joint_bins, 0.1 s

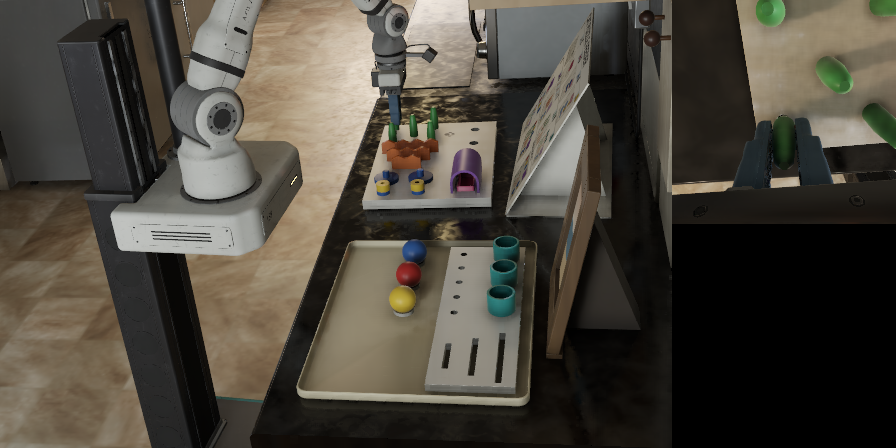R joints -52 27 119 0 35 46, 341 354 53, 0 -1 -100, 10 -99 1, 16. Torso joints 563. Base. Camera 871 -1664 939, -29 83 -48, 96 27 -11

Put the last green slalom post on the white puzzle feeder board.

128 129 128 128 126 128 1 128 128 128 128
